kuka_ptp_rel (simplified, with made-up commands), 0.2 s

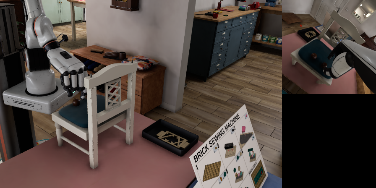R joints 47 -21 133 26 43 -71, 420 -239 971, 7 -3 -100, 98 -20 7, 25, tips 21 34 176, 21 99 178, 9 62 105, -14 57 94, -30 55 84. Torso joints 410. Base. Camera 955 -1099 1460, -26 86 -44, 95 31 5

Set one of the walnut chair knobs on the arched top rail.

PTP_REL {A1 -0.16, A2 0.67, A3 1.34, A4 2.16, A5 -1.96, A6 -1.38}
GRIP(25.4)
